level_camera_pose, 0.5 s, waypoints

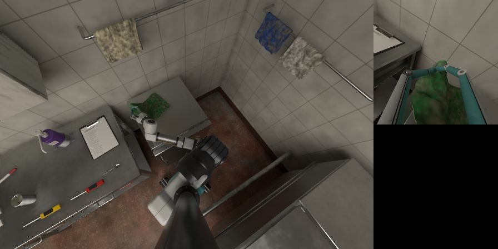R -431 1055 532, -65 42 64, 72 7 69, 0, tips 0 -3 200, 7 1 201, -1 7 200. Base. Camera 1173, 0 93 36, 100 0 0
R392764383435542564572507569000t500500500i500500500m500500500 B500500500

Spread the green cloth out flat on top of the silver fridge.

R380779375443548567580515558000t500487499i506507498m488501499
